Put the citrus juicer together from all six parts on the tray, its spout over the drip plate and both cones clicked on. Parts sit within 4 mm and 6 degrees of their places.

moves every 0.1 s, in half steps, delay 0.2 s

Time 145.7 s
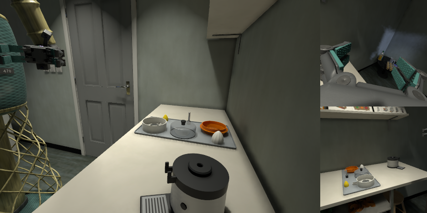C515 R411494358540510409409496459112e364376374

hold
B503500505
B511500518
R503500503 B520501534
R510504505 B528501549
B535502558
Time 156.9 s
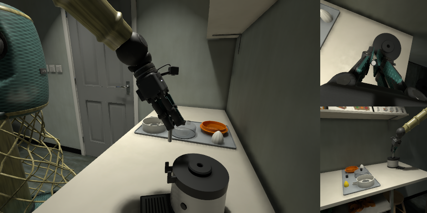C515 R513538350551585489477501403011e405421292

hold
hold
R510498493
R526498482
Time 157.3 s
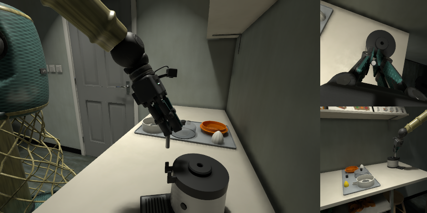C515 R511539343551585486474500403011e403423290

R544500472
R558500463
R563500461
R560500463
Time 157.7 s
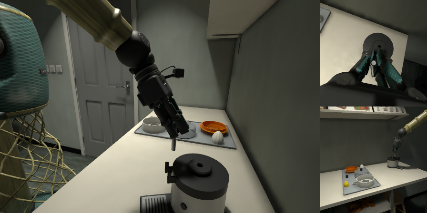C515 R517539339551585486474500403011e405423291

R545508471
R528516481
R512520492
R502524499
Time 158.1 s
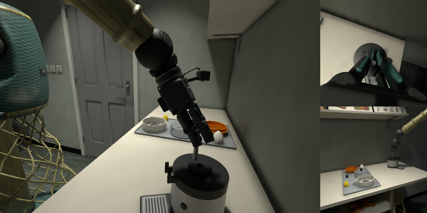C515 R529541330550585486474500403011e410425293

R499528503
R498538501
R498534501500502500500
R498524501
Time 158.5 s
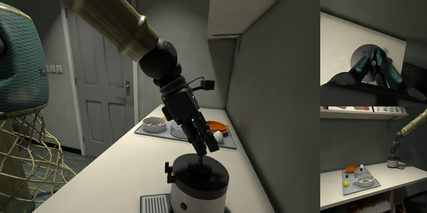C515 R531546330551585487474500403011e412428294

R498510501
hold
hold
R498500501498500501540
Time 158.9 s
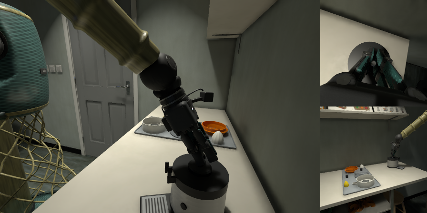C515 R531552329551585487474501404011e415431295

R498500501498500501540
R498498501500500500540
R498498501500500500540
R498498501500500500526
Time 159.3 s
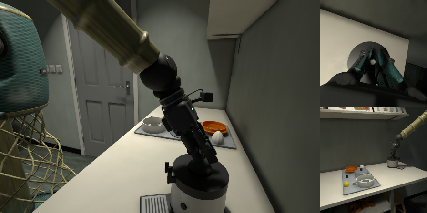C515 R531552329551585486473500404029e415431295

hold
hold
hold
hold
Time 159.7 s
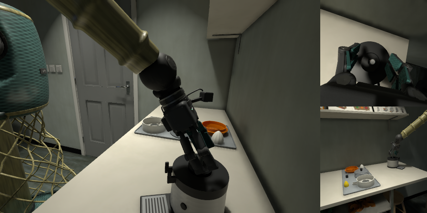C515 R531552329551585486473500404079e415431295

hold
hold
hold
R499498503
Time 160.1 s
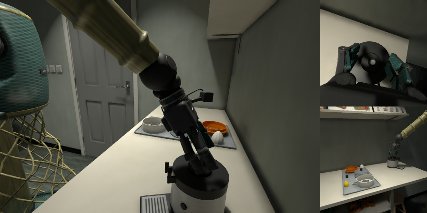C515 R531552329551585486473500404079e415431295

hold
hold
hold
hold
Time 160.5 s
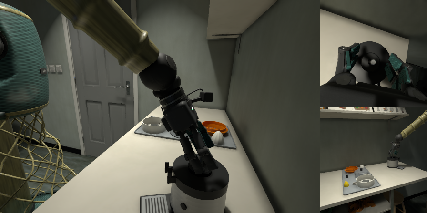C515 R531552329551585486473500404079e415431295

hold
R499498503
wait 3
R500480500
R499458503
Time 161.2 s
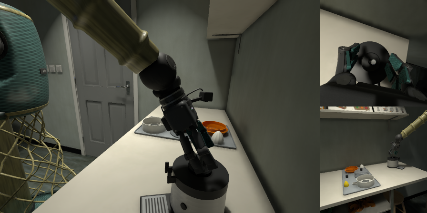C515 R531552330551585486473500404079e415431295

R498436507
R497426516501502502500
R492448549502510506500
R488484581502520508500
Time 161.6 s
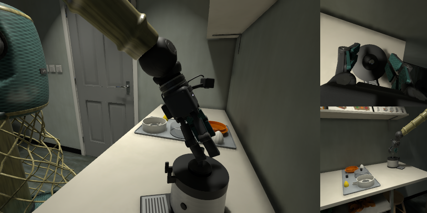C515 R531542330551585486473500404079e412427294

R487514598501524510500
R489524604503524510500
R484526603503524510500
R483526600505524509500
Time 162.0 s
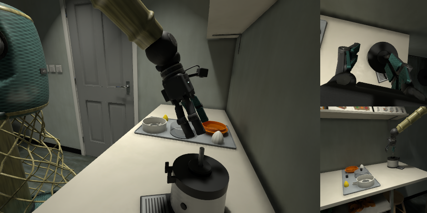C515 R529539345545588482461500408079e417420304

R485528601507524508500
R486528603507524508500
R486528603505526509500
R484528602507524508500
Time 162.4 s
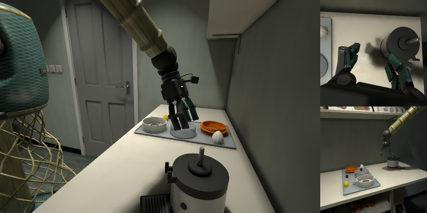C515 R526546370534591477443500418079e430419322

R484526602507524508500
R485526601509524508500
R485528601509524508500
R485528601509524508500
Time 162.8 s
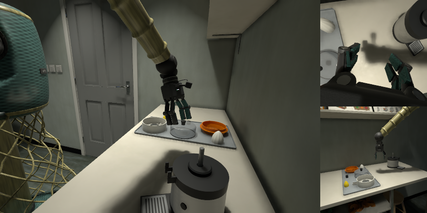C515 R523552392523594475428500431079e441421339

R486526603508524506500
R485526601508524506500
R485528601508524506500
R485528601510524505500
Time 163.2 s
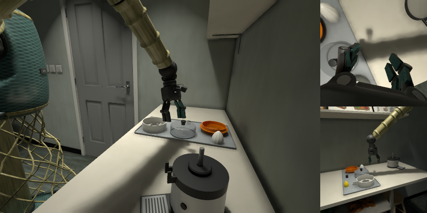C515 R521558415514596477416500446079e448427355

R485528601510524505500
R487530598509524503500
R486530590509522501500
R488526575509518501500
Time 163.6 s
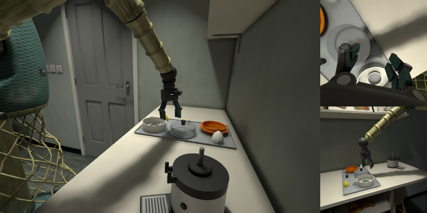C515 R518565437507598482407499463079e454434371

R494518554507512502500
R496512533504508501500
R498506515
hold
